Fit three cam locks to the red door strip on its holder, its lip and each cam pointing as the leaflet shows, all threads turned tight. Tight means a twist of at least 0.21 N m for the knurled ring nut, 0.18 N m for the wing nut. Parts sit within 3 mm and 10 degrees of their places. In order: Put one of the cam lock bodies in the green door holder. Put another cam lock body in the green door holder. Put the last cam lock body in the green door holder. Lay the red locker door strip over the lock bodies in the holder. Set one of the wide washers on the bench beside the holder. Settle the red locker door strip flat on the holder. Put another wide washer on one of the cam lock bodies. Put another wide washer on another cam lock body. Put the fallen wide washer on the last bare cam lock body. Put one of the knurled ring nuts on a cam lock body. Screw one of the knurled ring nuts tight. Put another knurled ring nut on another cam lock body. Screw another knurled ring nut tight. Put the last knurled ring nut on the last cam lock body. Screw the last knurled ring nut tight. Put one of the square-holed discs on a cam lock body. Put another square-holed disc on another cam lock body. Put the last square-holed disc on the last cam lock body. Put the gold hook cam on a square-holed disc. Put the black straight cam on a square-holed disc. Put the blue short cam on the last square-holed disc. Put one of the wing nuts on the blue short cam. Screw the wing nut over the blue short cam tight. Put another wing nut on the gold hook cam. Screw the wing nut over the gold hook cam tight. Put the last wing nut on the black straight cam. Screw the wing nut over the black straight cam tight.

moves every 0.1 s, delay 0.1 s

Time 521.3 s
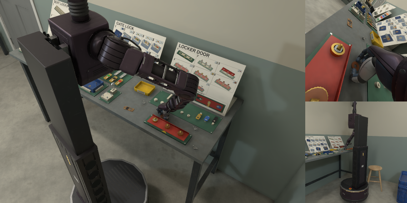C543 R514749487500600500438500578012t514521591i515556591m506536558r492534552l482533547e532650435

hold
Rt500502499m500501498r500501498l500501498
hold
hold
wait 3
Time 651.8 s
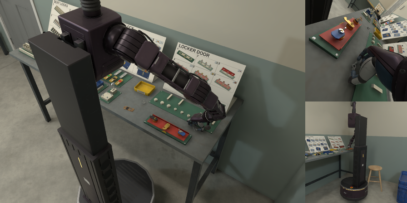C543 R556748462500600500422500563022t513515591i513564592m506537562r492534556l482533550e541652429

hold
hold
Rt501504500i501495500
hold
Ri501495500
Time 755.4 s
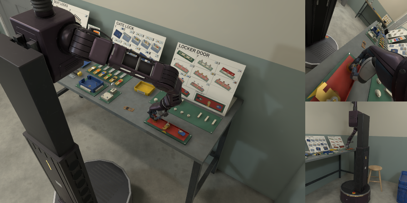C543 R503739475500600500421500561007t513525591i515552592m506537563r492533556l482533551e511639431

R500500501500526500500t504502500
R500500501500520500500
R500500501500513500500t505503500
R500500501500510500500
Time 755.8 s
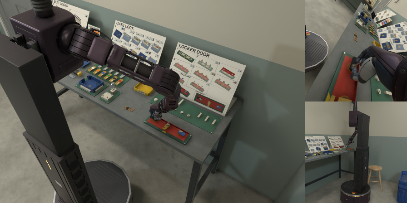C543 R503739475500600499440500580007t513525591i515552592m506537563r492533556l482533551e510639426

R500500501500509500500
R500500501501509500500t506503499i500501500
R500500501501509500500
R500500501500509500500
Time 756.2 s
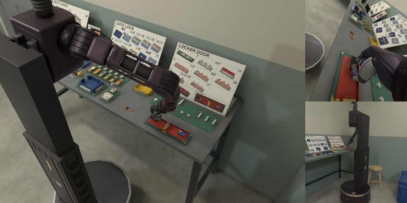C543 R503739475500600500450500587007t513525591i515553592m506537563r492533556l482533551e510639423

R499500501500497500500t507504499i499501500
hold
hold
Rt507504499i498500500
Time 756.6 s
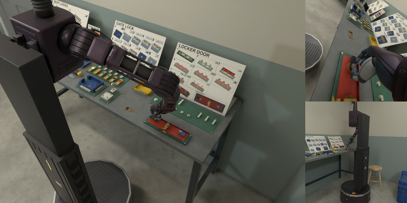C543 R503739475500600500449500586007t514526591i515553592m506537563r492533556l482533551e510639423

hold
R499499501500504500500
R499499501500510500500t507504498
R499500501500516499500
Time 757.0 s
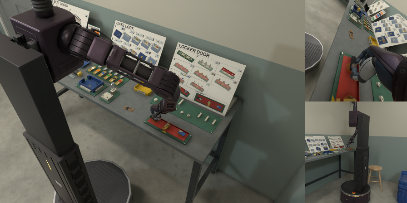C543 R503739475500600500452500587007t514526591i515553592m506537563r492533556l482533551e510639422

R499500501500518500500t508504498
R499499501500515500500
Rt508505498
hold
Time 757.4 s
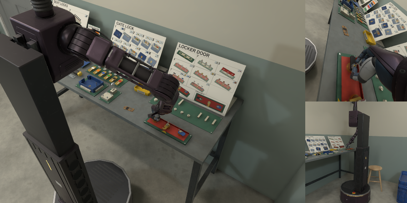C543 R503739475500600500470500595007t513525591i515553592m506537563r492533556l482533551e509639419

Rt509505498
hold
R499499501500499500500t509499499i497507500
R499499501500488500500t510487502i495521500
R499499501500475500500t510483503i495526501
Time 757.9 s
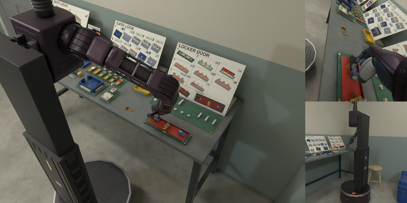C543 R504739475500600500465500594014t517522591i514560592m506537563r492533556l482533551e509639420

R497499500500465500500t506483502i497516501
R499498500500463500500t496490501i500502501
R500495500499475500500t491496500i501496501
R499489500t491500500
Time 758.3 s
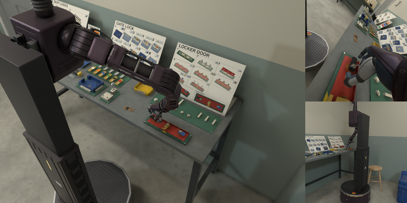C543 R503738475500600500428500570037t518506594i512574594m506537563r492533556l482533551e511638428

R498478500
R499467500
R500456500500501500500
R500449498500502500500
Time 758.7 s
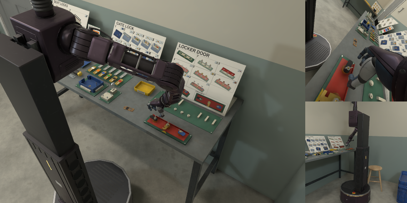C543 R503727475500600500428500569035t513506593i513572594m506537563r492533556l482533551e515628425

R502452491500502500500
R504462483500502500500
R507478477
R508490476
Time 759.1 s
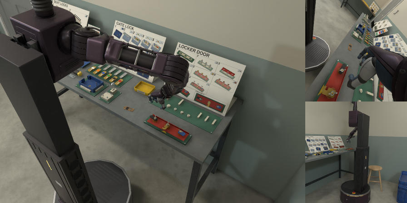C543 R505711469501600500429500571035t513507593i513572594m506537563r492533556l482533551e515616414

R506498482
R503500489
R501500495
hold
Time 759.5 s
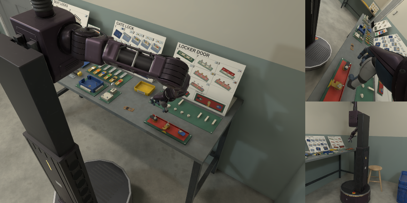C543 R507711464500600500429500571035t513507593i513572594m506537563r492533556l482533551e514616409

R499500500500501500500
hold
R499499501
hold
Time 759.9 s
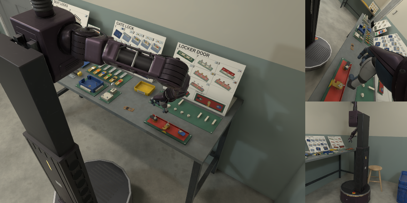C543 R507711464500600500430500571035t513507593i513572594m506537563r492533556l482533551e514616409

hold
hold
hold
hold
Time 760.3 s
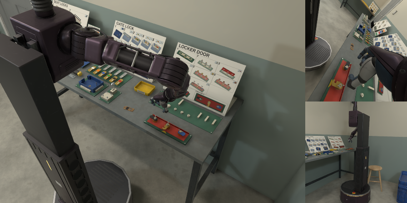C543 R507711464500600500430500571035t513507593i513572594m506537563r492533556l482533551e514616409

hold
hold
hold
hold
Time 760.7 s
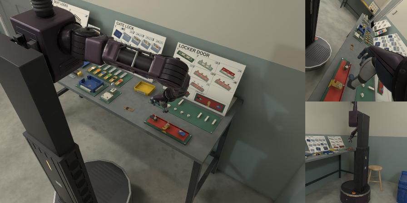C543 R507711464500600500430500571035t513507593i513572594m506537563r492533556l482533551e514616409

done
